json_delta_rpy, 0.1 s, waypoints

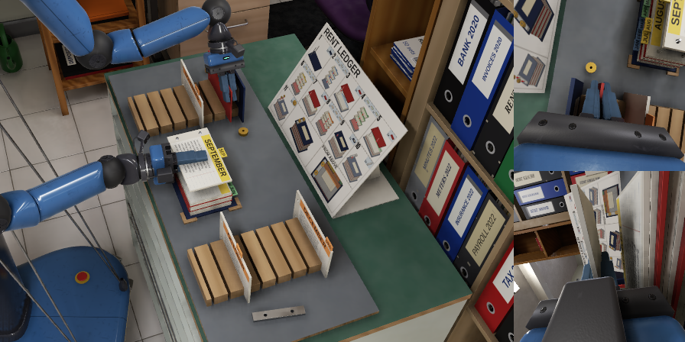R 494 40 109, 98 21 0, 0 0 -100, 10. L 559 265 110, 17 -46 -87, -94 -35 0, 8. Base. Camera 552 -1041 1309, 5 66 -75, 100 -2 5

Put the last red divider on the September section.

{"right": {"position": {"x": -0.1, "y": -0.4, "z": -6.0}, "grip": 0.20}, "left": {"position": {"x": 8.6, "y": -21.0, "z": 40.2}, "rotation": {"roll": -3.2, "pitch": -1.3, "yaw": 0.0}, "grip": 0.00}}
